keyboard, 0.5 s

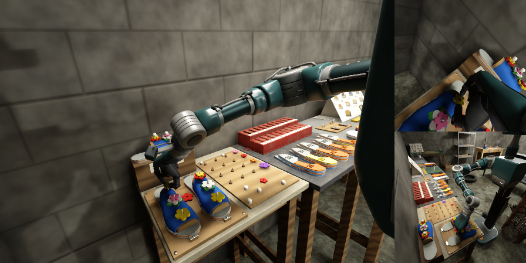R -124 328 478, 0 100 0, -75 0 67, 12, tips 17 27 107, 18 63 108, 6 45 64, -10 42 58, -22 41 52. Base. Camera 419, -3 32 95, 99 10 0

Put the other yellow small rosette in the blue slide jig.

> f5 x4
